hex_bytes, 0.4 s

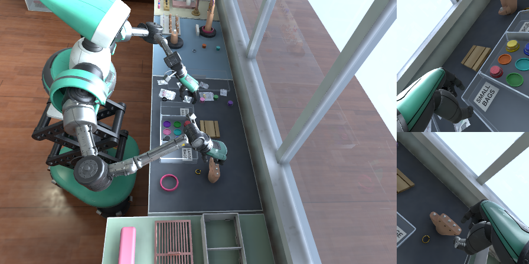R 182 902 588, 0 100 1, 97 0 25, 20, tips 15 22 124, 15 71 125, 6 43 74, -10 40 66, -22 39 60. L 91 994 984, 1 100 0, -93 1 36, 25, tips 16 -19 125, 15 -74 126, 6 -43 74, -10 -40 66, -21 -39 59. Base. Camera 1827, 11 78 62, 99 -14 0

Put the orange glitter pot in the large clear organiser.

800800800800800800C9F8008008008008008008008008008008008008008008003528E47D380D80B78ABD4800800800800800800800800800800800800800800800800800800
